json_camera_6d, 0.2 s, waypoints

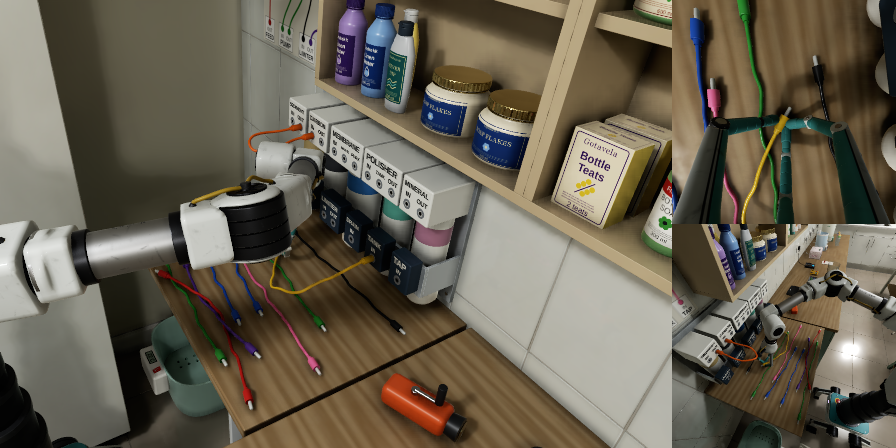R -135 64 1303, -4 66 75, 99 14 -8, 7, tips 0 -14 197, 4 7 196, -4 6 195. Base. Camera 780, 8 -84 -54
{"arm": {"position": [-0.135, 0.064, 1.303], "rotation": [0.154, -0.741, 0.654, 0.987, 0.139, -0.075], "gripper": 0.007, "thumb": [0.000, -0.014, 0.197], "index": [0.004, 0.007, 0.196], "middle": [-0.004, 0.006, 0.195]}, "base": [0.000, 0.000, 0.000]}

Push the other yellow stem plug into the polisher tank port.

{"arm": {"position": [-0.133, 0.054, 1.297], "rotation": [0.154, -0.739, 0.656, 0.987, 0.139, -0.075], "gripper": 0.038, "thumb": [0.000, 0.017, 0.184], "index": [-0.027, -0.016, 0.177], "middle": [0.020, -0.020, 0.179]}, "base": [0.000, 0.000, 0.000]}
